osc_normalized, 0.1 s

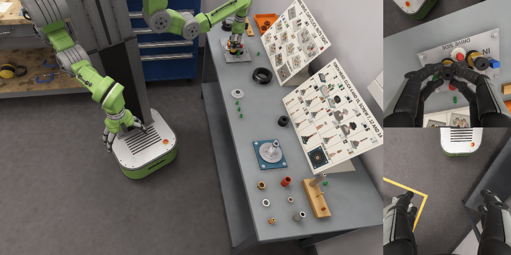R 430 -159 974, 0 0 -100, 0 100 0, 126, tips 18 -74 147, 18 74 147, -18 74 147, -18 -74 147. L 135 637 879, 0 0 -100, -71 71 0, 12, tips 18 14 147, 18 -14 147, -18 -14 146, -18 14 146. Base. Camera 950 -231 1761, -45 32 -83, 56 83 2

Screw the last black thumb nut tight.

[0.000, 0.000, 0.000, 0.000, 0.000, 0.000, -1.00, 0.000, 0.000, 0.000, 0.000, 0.000, 0.000, 0.000, 0.000, 0.000, 0.000, 0.000, 0.000, 0.000, 0.000, 0.000, 0.001, 0.001, 0.352, 0.81, 0.000, 0.000, 0.000, 0.000, 0.000, 0.000, 0.000, 0.000, 0.000, 0.000, 0.000, 0.000, 0.000, 0.000, 0.000]
